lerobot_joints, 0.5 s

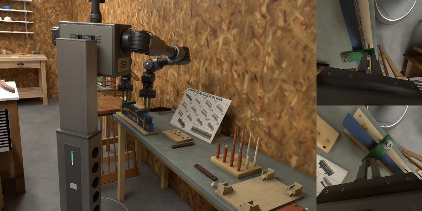R joints 78 23 -111 112 -70 -19 157, 407 -162 151, 0 0 -100, -35 94 0, 12. L joints 91 0 -131 88 -49 2 -150, 494 62 151, 0 0 -100, -53 85 0, 12. Torso joints 895. Base. Camera -1223 -902 667, 89 36 -27, 39 -92 5
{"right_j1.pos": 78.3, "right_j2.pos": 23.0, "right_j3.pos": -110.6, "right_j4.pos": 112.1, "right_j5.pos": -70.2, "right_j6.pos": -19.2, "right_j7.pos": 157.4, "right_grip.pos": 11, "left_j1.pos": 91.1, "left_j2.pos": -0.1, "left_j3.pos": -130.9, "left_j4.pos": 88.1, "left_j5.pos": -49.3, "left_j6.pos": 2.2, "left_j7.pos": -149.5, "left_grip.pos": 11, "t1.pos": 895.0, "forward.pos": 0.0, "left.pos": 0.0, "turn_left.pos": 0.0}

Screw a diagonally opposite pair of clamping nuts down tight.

{"right_j1.pos": 78.3, "right_j2.pos": 23.0, "right_j3.pos": -110.6, "right_j4.pos": 112.0, "right_j5.pos": -70.2, "right_j6.pos": -19.1, "right_j7.pos": 157.2, "right_grip.pos": 24, "left_j1.pos": 91.1, "left_j2.pos": -0.1, "left_j3.pos": -130.8, "left_j4.pos": 88.2, "left_j5.pos": -49.4, "left_j6.pos": 2.3, "left_j7.pos": -149.4, "left_grip.pos": 24, "t1.pos": 894.9, "forward.pos": 0.0, "left.pos": 0.0, "turn_left.pos": 0.0}
